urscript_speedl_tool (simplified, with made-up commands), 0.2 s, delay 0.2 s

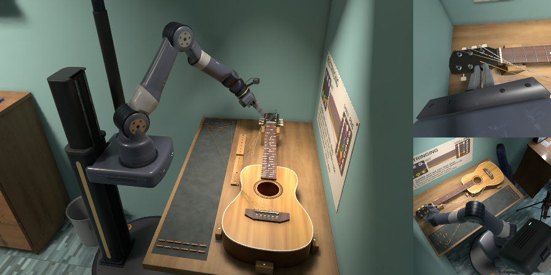R 230 702 1303, 67 73 -14, -2 -17 -99, 8. Base. Camera 816, -2 54 84, 100 4 0

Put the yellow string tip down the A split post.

speedl(in_tool([-0.100, -0.012, -0.055, 0.11, -0.67, 0.58]), a=5)
rq_move(231)
set_base([0.000, 0.000, 0.00])
